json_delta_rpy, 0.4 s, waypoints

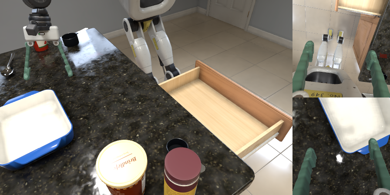R 428 -723 1051, 26 -24 -93, -22 -96 18, 124. L 349 -66 1336, 0 0 -100, 0 -100 0, 124. Camera 1117 -723 1451, -65 36 -67, 53 85 -5

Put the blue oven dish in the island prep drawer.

{"right": {"position": {"x": 34.8, "y": 8.1, "z": -6.5}, "rotation": {"roll": -4.6, "pitch": -1.0, "yaw": 4.3}}, "left": {"position": {"x": 0.1, "y": 0.3, "z": -0.3}}}
